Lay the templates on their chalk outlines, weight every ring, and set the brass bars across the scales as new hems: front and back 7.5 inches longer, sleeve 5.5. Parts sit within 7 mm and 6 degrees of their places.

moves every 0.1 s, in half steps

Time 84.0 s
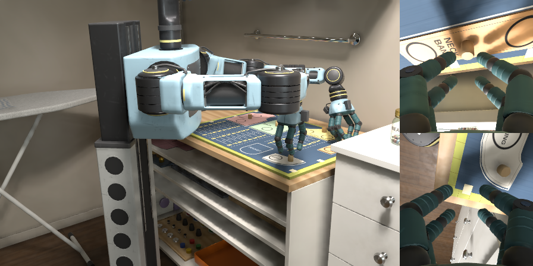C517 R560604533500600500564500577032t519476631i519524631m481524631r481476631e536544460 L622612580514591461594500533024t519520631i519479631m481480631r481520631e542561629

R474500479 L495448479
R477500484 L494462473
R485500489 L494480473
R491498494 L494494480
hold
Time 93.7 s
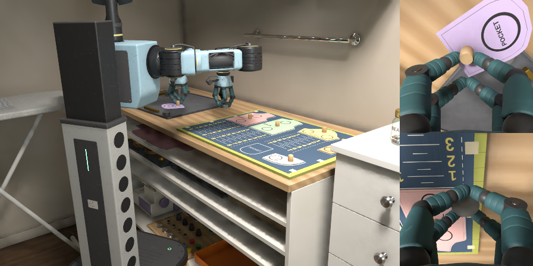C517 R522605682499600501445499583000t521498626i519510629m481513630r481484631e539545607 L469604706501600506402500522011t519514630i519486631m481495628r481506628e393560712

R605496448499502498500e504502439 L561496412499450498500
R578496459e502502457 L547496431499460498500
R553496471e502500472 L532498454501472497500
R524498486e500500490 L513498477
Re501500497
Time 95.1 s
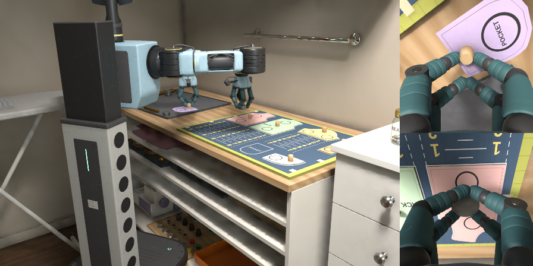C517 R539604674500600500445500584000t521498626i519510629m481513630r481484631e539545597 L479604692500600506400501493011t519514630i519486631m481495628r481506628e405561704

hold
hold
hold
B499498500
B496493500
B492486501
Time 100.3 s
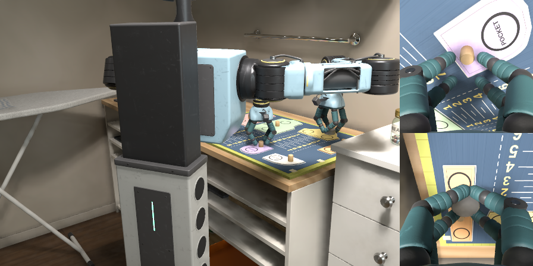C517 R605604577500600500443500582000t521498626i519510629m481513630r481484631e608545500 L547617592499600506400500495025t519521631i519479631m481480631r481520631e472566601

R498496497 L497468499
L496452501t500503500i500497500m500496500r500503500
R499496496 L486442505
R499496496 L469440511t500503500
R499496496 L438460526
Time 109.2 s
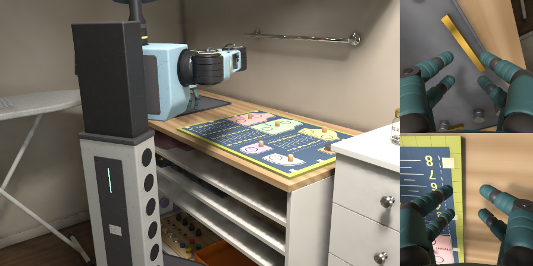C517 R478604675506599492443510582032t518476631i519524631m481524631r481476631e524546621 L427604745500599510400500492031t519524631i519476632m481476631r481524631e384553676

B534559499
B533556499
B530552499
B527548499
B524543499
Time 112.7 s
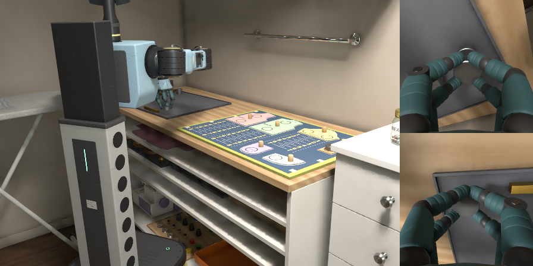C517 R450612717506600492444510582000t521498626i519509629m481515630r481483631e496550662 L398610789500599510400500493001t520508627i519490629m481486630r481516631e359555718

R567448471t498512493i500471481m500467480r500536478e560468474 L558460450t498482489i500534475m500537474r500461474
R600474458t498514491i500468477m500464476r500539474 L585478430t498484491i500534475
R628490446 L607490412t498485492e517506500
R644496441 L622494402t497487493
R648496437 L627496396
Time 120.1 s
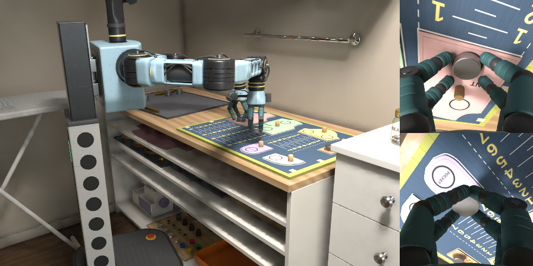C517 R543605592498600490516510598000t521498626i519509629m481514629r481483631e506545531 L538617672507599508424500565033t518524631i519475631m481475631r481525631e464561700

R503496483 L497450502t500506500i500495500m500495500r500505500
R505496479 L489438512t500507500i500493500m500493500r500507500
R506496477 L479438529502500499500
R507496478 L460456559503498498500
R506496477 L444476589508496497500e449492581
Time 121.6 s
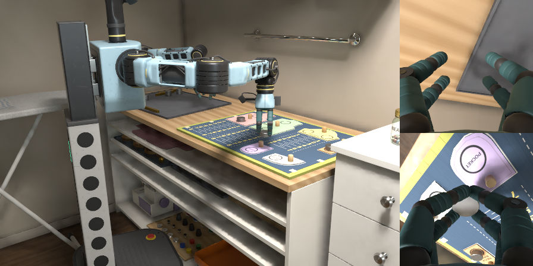C517 R549604577498600490517510598000t521498626i519509629m481514629r481483631e502545523 L499604735514596524418498557046t518531631i519469631m481469631r481531631e419554738

R507496476 L418496631511492495500
R507496476 L417498630511492495500
R507498476500502500500 L417498630511494495500
R509498474 L417496630511494495500
R507498476 L417494630510494493500
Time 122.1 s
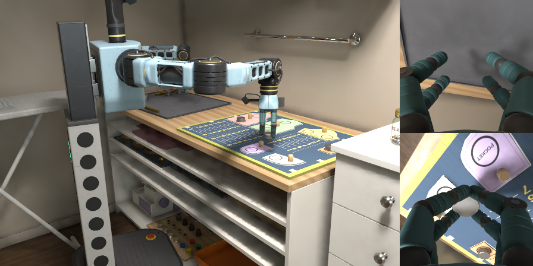C517 R551604572498600490518510598000t521498626i519509629m481514629r481483631e500545520 L481603764517593531415498553046t518531631i519469631m481469631r481531631e397550740

R507498476 L417496630510494493500
R506498474 L417496630510494493500
R508498473 L417498630511494495500
R508498473 L417496630511492495500
R507498476 L416496628510492493500
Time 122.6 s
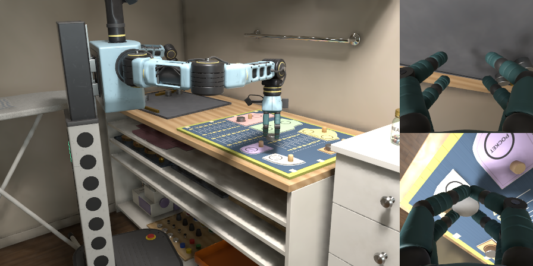C517 R553604566498600490518510598000t521498626i519509629m481514629r481483631e499545518 L464603793520590538413498548046t518531631i519469631m481469631r481531631e385545738

R507498476 L418496629510494493500
R507498476 L417496627512494492500
R507498476 L423496621510494493500
R507498478 L428496610510494493500
R505498482500502500500 L447498585
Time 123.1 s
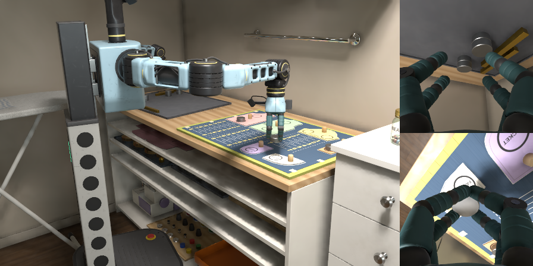C517 R554604561498600490518510598000t521498626i519509629m481514629r481483631e497546517 L447602820523586545411500545046t518531631i519469631m481469631r481531631e384545738

R504498488 L464498556505496497500
L481498530
R499498496
L498500501503500501500
hold
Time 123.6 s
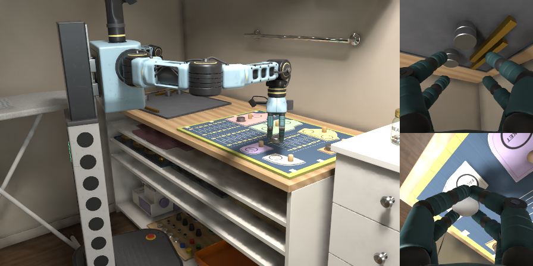C517 R555604560498600490518510598000t521498626i519509629m481514629r481483631e497546516 L443602826523585547410500544046t518531631i519469631m481469631r481531631e387546738

hold
hold
hold
L499496496
R501500497 L501496494
hold
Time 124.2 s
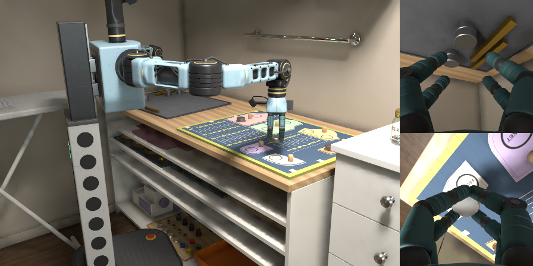C517 R555604560498600490518510598000t521498626i519509629m481514629r481483631e497546516 L444602826523585547410500544046t518531631i519469631m481469631r481531631e386546738

hold
R499498498
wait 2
R497522495e499500498 L502516503
R497548492e500504500 L507534510
R496564491 L511552519
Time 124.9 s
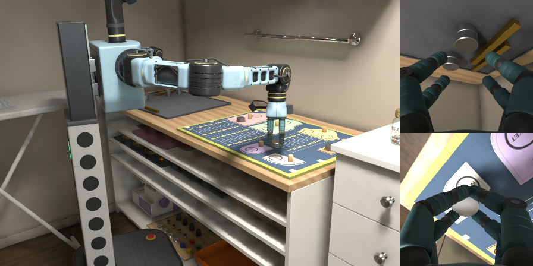C517 R555609559498600490518510598000t521498625i519509629m481514629r481483631e497546516 L445606827523585547410500544046t518531631i519469631m481469631r481531631e388547739

R497562492 L514556524
R497548495 L510546518
R498532497 L504530509
L498514501
R498504497
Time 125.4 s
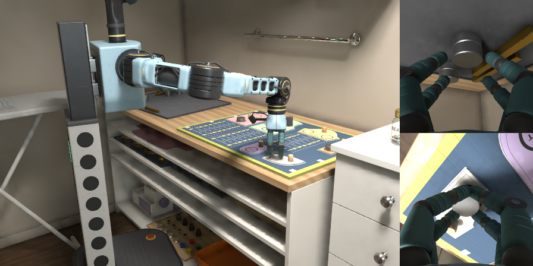C517 R555618559498599490518510598000t521498625i519509629m481514629r481483631e497548517 L446614830523585547410500544046t518531631i519469631m481469631r481531631e395552739

hold
R499500498m500465477 Lt500494500i500506500m500506500r500494500
Rt498506496i500477486m500474485r500530483 Lt500488500i500512500m500512500r500488500
Rt498491503i500497498m500493497r500510496 Lt500488500i500512500m500512500r500488500
Rt498479505i500513502m500508501r500495500 L499498498t500498500i500502500m500502500r500498500
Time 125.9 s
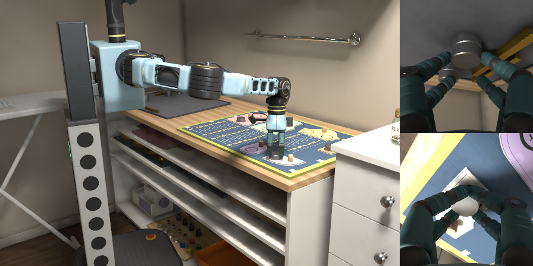C517 R555618559498600490518510598000t520495626i519509628m481515630r481482631e497548517 L446614830523585547410500544032t518523632i519475632m481479631r481521631e395552739

Rt498477506i500516503m500510502r500493501 Lt500491496i500516494m500513495r500486495
R499500498t499478505i500518503m500511502r500493501 Lt500480491i500532485m500527486r500473486
Rt499489501i500510501m500507501r500495500 Lt500473487i500542477m500537478r500463478
Rt500499500i500503500m500502500r500498500 Li500540477m500527483r500473483
Ri500499500 Lt500470487i500543476m500522487r500478487
Rt500504500r500501500 Lt500471487i500543475
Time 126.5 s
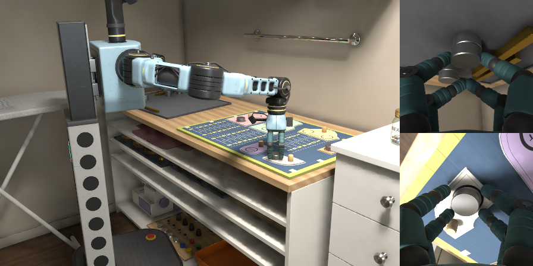C517 R555618559498600490518510598035t519474631i519525631m481525631r481475631e497548517 L446614830523585547410500544029t519522630i519476631m481495624r481505625e395552739

hold
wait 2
R499494498 L499494498
R499484498 L499488498t500472488i500542476m500521486r500479486
R499466498 L499474498
R499450498 L499462496
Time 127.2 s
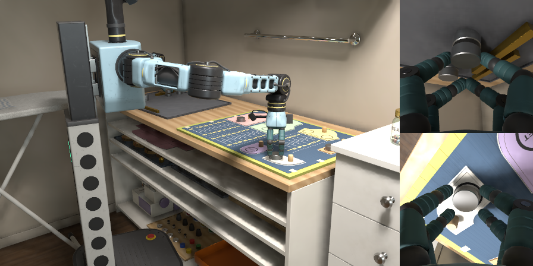C517 R555614559498600490518510598032t519476631i519524631m481525631r481476631e497548516 L446612830523585547410500544029t519522630i519476631m481495625r481505625e395552740

R498442497 L507454485500502500500
R498442497 L519452470500504500500
R498458497 L541464443498508501500
L562478417498512501500
L579490395498516501500
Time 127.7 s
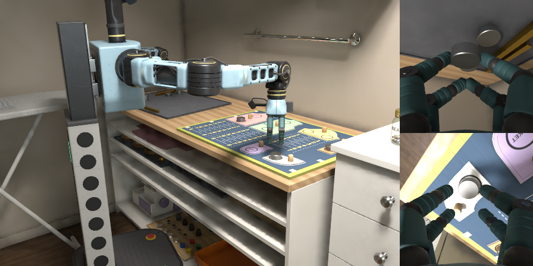C517 R554605559498600490518510598032t519476631i519524631m481525631r481476631e496545515 L454605820524586546412499548029t519522630i519476631m481495625r481505625e390548739

L586494385497518502500
L592494379496520501500
L593496378496520501500
L594496375497520499500
L594496375498522501500
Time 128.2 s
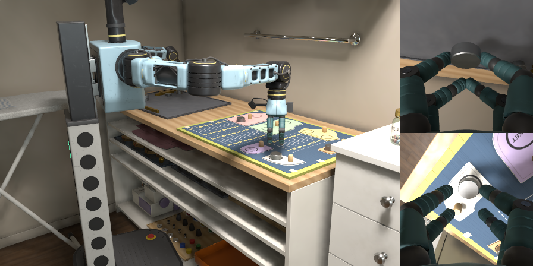C517 R555605559498599490518510598032t519476631i519524631m481525631r481476631e496545516 L474604794530587540420499560029t519522630i519476631m481495625r481505625e389547739

L592496376498522501500
L595494377497522499500
L593494378497520499500
L593494378497520499500e561520504
L591494377497520499500
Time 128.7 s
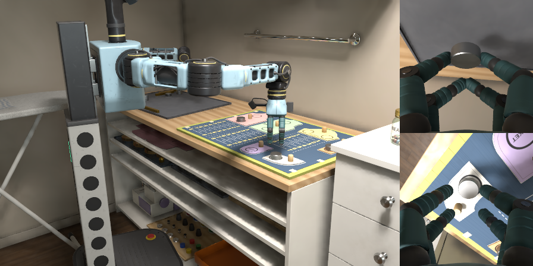C517 R555605559498599490518510598032t519476631i519524631m481525631r481476631e496545516 L495603767535587534430500572029t519522630i519476631m481495625r481505625e398552740

L591494377499520498500
L592496379499520498500
L592496379499520498500
L592494379499520498500
L592494379501520497500
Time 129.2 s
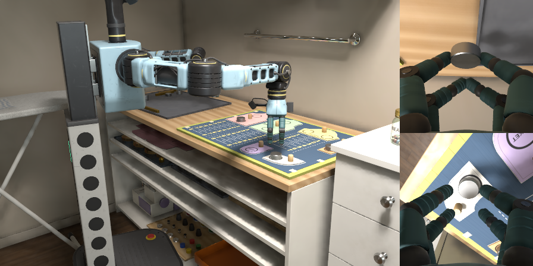C517 R555605559498600490518510598032t519476631i519524631m481525631r481476631e496545516 L516603741540587528442500581029t519522630i519476631m481495625r481505625e416557738

L591494377501520497500e599516468
L589494379501520497500e598512462
L590494380501520497500e599508454
L590494380501520497500e601504446
L590494380501520497500e600504437
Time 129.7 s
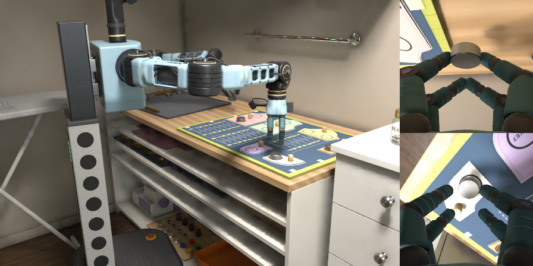C517 R555605558498600490518510598032t519476631i519524631m481525631r481476631e496545515 L536602714545586523454500589029t519522630i519476631m481495625r481505625e437560729

L590494380502520496500
L585494386502518496500
L577494396502516496500
R498498501 L557496420501514497500t500473489m500520487r500480487
L538496445
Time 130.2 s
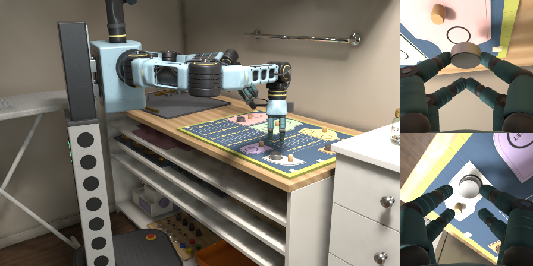C517 R555605558498600490518510598032t519476631i519524631m481525631r481476631e496546515 L553601691548586518466500594029t519522630i519476631m481495625r481505625e456560713

L519496475
L506498491
hold
L496498501499502498500
L497498502
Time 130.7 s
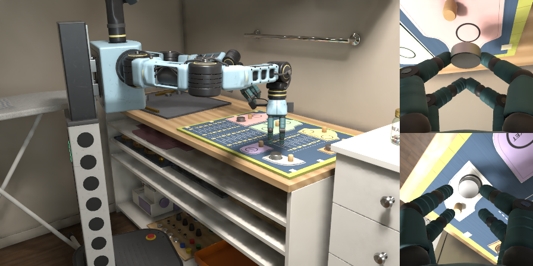C517 R555605558498600490518510598032t519476631i519524631m481525631r481476631e496546516 L555601689549585517467500594029t519522630i519476631m481495625r481505625e458560711

hold
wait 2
L497498502
R497496502 L495498503
hold
L495498503
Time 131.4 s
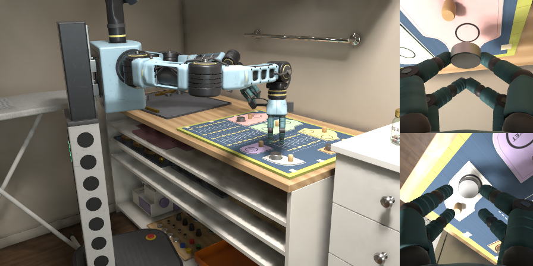C517 R555605559498600490518510598032t519476631i519524631m481525631r481476631e496545516 L555601690550585517467500595029t519522630i519476631m481495625r481505625e457560711

R497498502
hold
hold
L506526505
L517554510
L528570512
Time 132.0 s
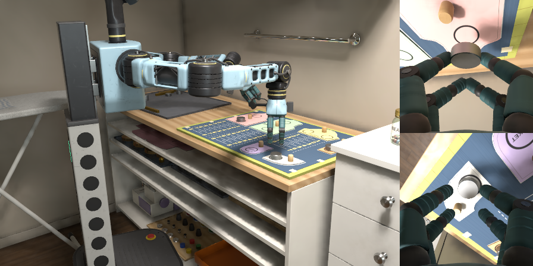C517 R555605559498600490518510598032t519476631i519524631m481525631r481476631e496546516 L556605691550585517467500594029t519522630i519476631m481495625r481505625e458561710

L530564511
L520546508
L508532504502500499500t500479493i500533485m500515491r500485491
L498516501t500493498i500512496m500505497r500495497
Lt500501500i500499500m500499500r500501500
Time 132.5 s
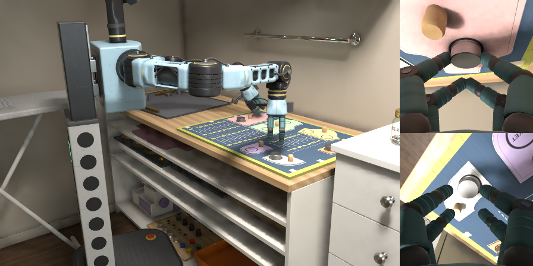C517 R555605559498600490518510598032t519476631i519524631m481525631r481476631e496545516 L561616692549585517467500594030t519523631i519476631m481494625r481505626e460565705

L497500499t500503500i500497500m500497500r500503500
Lt500505500i500495500m500496500r500505500
Lt500510500i500490500m500482503r500518503
Li500492500m500480504r500520504
Lt500503500i500497500m500482504r500518504
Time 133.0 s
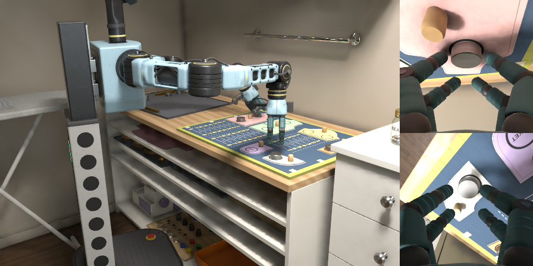C517 R555605559498600490518510598032t519476631i519524631m481525631r481476631e496545516 L561616692550585517467500594048t518532631i519467631m481481628r481519628e460565705

Li500501500m500489503r500512503
Lm500494502
Lm500496501r500504501
hold
hold
L497494502
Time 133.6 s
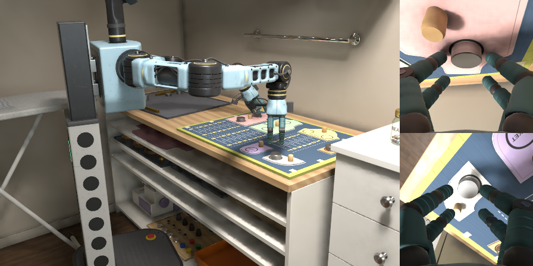C517 R555605559498600490518510598032t519476631i519524631m481525631r481476631e496546516 L561616692550585517467500594047t519531631i519468631m481469631r481531631e460565705

L497486502
L497470502
L495458503
L486448512500498500500
L474448525498496501500e487476531
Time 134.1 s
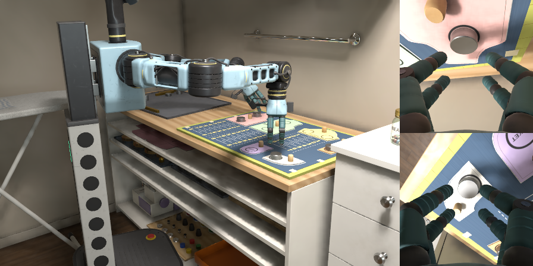C517 R555605559498600490518510598032t519476631i519524631m481525631r481476631e496546516 L560609693550585518467500594047t518531631i519468631m481469631r481531631e460563707

L453462552498490501500
L431480576497486502500
L413494596498484504500
L402496608498482504500
L397496612499482503500
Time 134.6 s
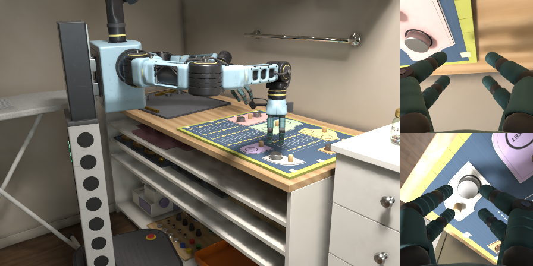C517 R555605559498600490518510598032t519476631i519524631m481525631r481476631e496545516 L544604711546586522457501590047t519531631i519468631m481469631r481531631e447561721

L395498613499480503500
L395498613498480504500
L397498614498480504500e401482553
L397498614499480503500
L395498616499480503500
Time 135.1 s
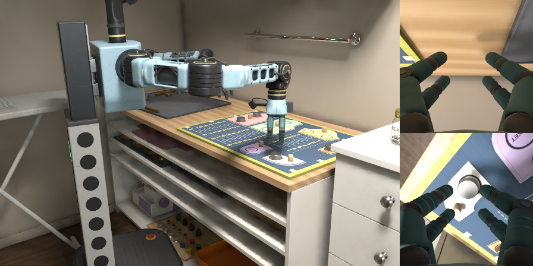C517 R555605559498600490518510598032t519476631i519524631m481525631r481476631e496545516 L522604736542587527444501583047t518531631i519468631m481469631r481531631e426559735

L394498614499480503500
L397496614499480503500
L397496612501480502500
L397496612501480502500
L397496612501480502500
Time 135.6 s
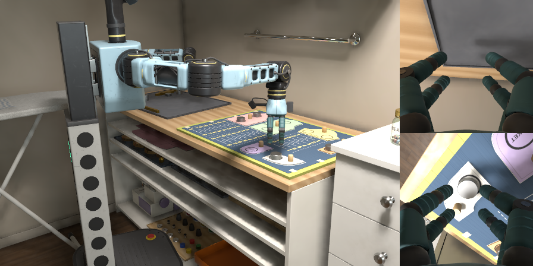C517 R555605559498600490518510598032t519476631i519524631m481525631r481476631e496545516 L499604761536587533432500574047t519531631i519468631m481469631r481531631e404554740

L397496612500480500500
L397498612500480500500
L397496612502480499500
L397496612503480501500
L399494611503480501500
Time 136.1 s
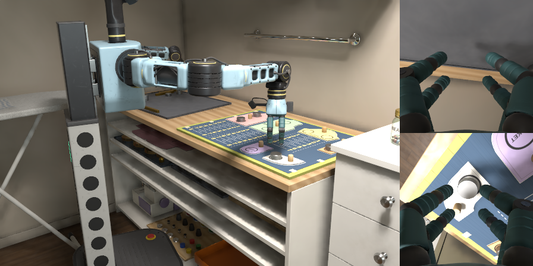C517 R555605559498600490518510598032t519476631i519524631m481525631r481476631e496545516 L477603786531587538422500563047t518531631i519468631m481469631r481531631e389547739

L399496611503480501500
L399496611502480499500
L397496612503480498500
L399494611503480498500
L404494604504482499500
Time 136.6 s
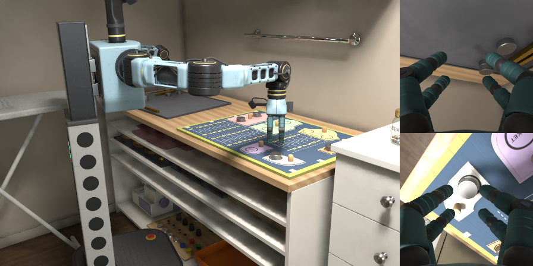C517 R555605559498600490518510598032t519476631i519524631m481525631r481476631e496545516 L455602811526586543414501551047t518531631i519468631m481469631r481531631e383544737

L412496594504482499500
L430498572503486501500
L453498549503490501500
L475498524
hold
